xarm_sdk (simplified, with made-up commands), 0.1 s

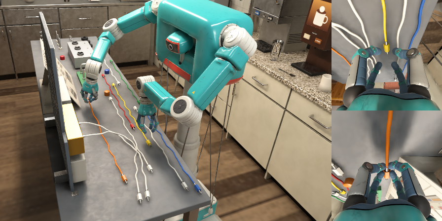R 425 -353 50, 11 -24 -97, 66 -71 25, 14, tips 0 -11 122, 12 0 123, 0 16 123, -16 0 123. L 278 53 73, 4 24 -97, -83 -52 -17, 37, tips 0 25 123, 25 0 123, 0 -25 123, -25 0 123. Base. Camera 837 1052 881, -46 -71 -52, -86 51 6
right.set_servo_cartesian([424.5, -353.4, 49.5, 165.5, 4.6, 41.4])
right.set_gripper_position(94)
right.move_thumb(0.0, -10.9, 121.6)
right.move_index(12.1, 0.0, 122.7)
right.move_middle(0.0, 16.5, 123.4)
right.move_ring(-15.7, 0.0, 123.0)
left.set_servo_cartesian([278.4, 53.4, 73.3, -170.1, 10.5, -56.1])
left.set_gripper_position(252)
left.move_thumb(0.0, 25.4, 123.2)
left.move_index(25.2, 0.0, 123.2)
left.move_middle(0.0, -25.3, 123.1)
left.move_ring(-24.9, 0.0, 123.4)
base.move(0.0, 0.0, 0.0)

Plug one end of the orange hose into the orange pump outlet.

right.set_servo_cartesian([425.7, -348.8, 82.2, 165.9, 5.3, 48.9])
right.set_gripper_position(0)
right.move_thumb(0.0, 3.1, 112.6)
right.move_index(-11.9, 0.0, 106.7)
right.move_middle(0.0, -9.5, 107.4)
right.move_ring(10.3, 0.0, 107.0)
left.set_servo_cartesian([278.1, 53.4, 73.3, -170.1, 10.4, -56.1])
left.set_gripper_position(250)
left.move_thumb(0.0, 24.9, 123.3)
left.move_index(24.6, 0.0, 123.3)
left.move_middle(0.0, -25.0, 123.0)
left.move_ring(-24.8, 0.0, 123.4)
